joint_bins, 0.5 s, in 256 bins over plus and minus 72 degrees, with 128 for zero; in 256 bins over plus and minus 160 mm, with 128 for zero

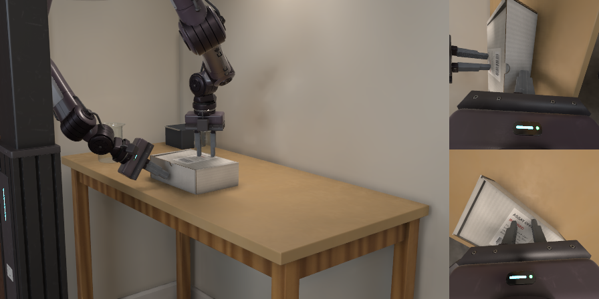R joints 31 4 -64 57 -48 -52 57, 426 38 84, 8 7 -99, 72 -69 1, 30. L joints -17 13 -60 65 43 5 -54, 285 44 34, 81 -21 -55, -57 -4 -82, 0. Torso joints 934. Base. Camera -511 -1349 450, 57 79 -21, 81 -59 0

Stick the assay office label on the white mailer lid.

115 137 126 150 140 117 149 70 128 128 128 127 128 128 128 0 128 128 128 128
